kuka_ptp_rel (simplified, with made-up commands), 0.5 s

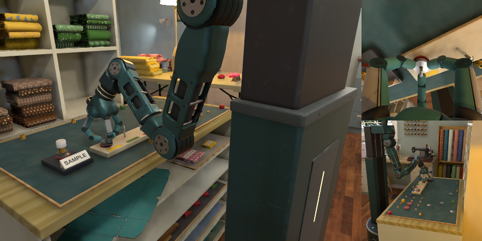R joints -6 12 124 25 -103 153, 438 83 820, 0 0 -100, -69 -72 0, 27, tips 0 -23 135, 18 11 136, -18 11 136. Torso joints 576. Base. Camera -282 418 1145, 69 -65 -32, -68 -73 -1

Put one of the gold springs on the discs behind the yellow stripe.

GRIP(37.6)
SET_thumb({thumb_x 0.0, thumb_y -3.8, thumb_z 1.0})
SET_index({index_x 4.9, index_y 3.1, index_z 1.2})
SET_middle({middle_x -4.0, middle_y 2.6, middle_z 1.2})
